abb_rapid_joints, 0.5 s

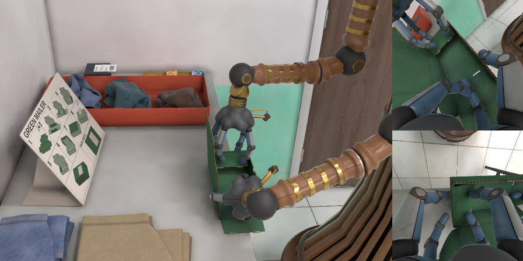R joints -4 -2 -11 98 7 -87 -32, 535 -80 58, 10 16 -98, 68 71 19, 71, tips 0 -45 179, 50 2 180, 0 46 179, -46 0 179. L joints -13 4 29 73 52 -93 -19, 536 116 43, 4 -83 -56, -100 -4 -1, 138, tips 0 79 183, -28 -1 148, -3 -79 186, -24 0 178. Torso joints 588. Base. Camera 780 1220 976, -8 -84 -53, -100 8 2
T_ROB_R: MoveAbsJ [-4.2,-2.2,-10.6,97.7,7.2,-87.4,-31.6], vmax, fine, tool0;
T_ROB_R: g_MoveTo 71.1;
T_ROB_R: Set_thumb [0.0,-45.2,179.1];
T_ROB_R: Set_index [49.7,2.2,179.8];
T_ROB_R: Set_middle [-0.2,45.6,178.9];
T_ROB_R: Set_ring [-45.6,-0.1,178.9];
T_ROB_L: MoveAbsJ [-12.9,3.5,28.8,73.2,52.1,-92.5,-19.2], vmax, fine, tool0;
T_ROB_L: g_MoveTo 138.1;
T_ROB_L: Set_thumb [0.0,78.7,182.6];
T_ROB_L: Set_index [-28.4,-0.9,148.1];
T_ROB_L: Set_middle [-3.3,-79.0,186.4];
T_ROB_L: Set_ring [-23.5,0.0,177.7];
Set_torso [588.4];
Set_base [0.0,0.0,0.0];

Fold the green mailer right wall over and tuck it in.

T_ROB_R: MoveAbsJ [-6.0,2.8,-12.4,91.2,3.0,-93.0,-28.0], vmax, fine, tool0;
T_ROB_R: g_MoveTo 51.4;
T_ROB_R: Set_thumb [0.0,-36.0,179.1];
T_ROB_R: Set_index [33.2,-0.3,179.2];
T_ROB_R: Set_middle [-0.2,38.0,179.0];
T_ROB_R: Set_ring [-37.1,-0.1,178.9];
T_ROB_L: MoveAbsJ [-12.6,4.0,29.1,71.1,52.6,-92.7,-20.5], vmax, fine, tool0;
T_ROB_L: g_MoveTo 123.0;
T_ROB_L: Set_thumb [0.0,76.5,182.7];
T_ROB_L: Set_index [-29.1,-1.6,147.6];
T_ROB_L: Set_middle [-4.0,-73.5,186.7];
T_ROB_L: Set_ring [-40.1,1.6,183.0];
Set_base [0.0,0.1,0.0];
